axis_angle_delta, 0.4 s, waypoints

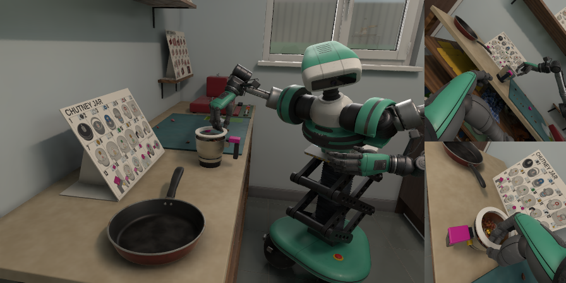R 629 -133 940, -2 0 -100, 100 -1 -2, 9, tips 16 32 124, 23 55 125, 7 57 125, -10 43 56, -22 42 51. L 378 228 904, -5 -100 -4, -100 5 2, 96, tips 15 22 118, 21 -115 119, 4 -116 120, -13 -116 117, -28 -112 96. Base. Camera 1300 718 1244, -56 -76 -32, -81 59 3

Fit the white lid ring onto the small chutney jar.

right position: 0.1 -0.2 -0.7; rotation: -0.72 0.69 -0.04 0.5; gripper: 0.0; thumb: 0.1 1.4 -0.4; index: -0.1 -1.0 -0.3; middle: -0.1 -0.4 -0.2; ring: 0.0 0.0 0.0; little: 0.1 -0.1 0.1
left position: 0.0 0.0 0.0; thumb: 0.0 0.0 0.0; index: 0.1 0.1 0.0; middle: 0.0 0.0 0.0; ring: 0.0 0.0 0.0; little: 0.0 0.0 0.0
base: 0.0 0.0 0.0
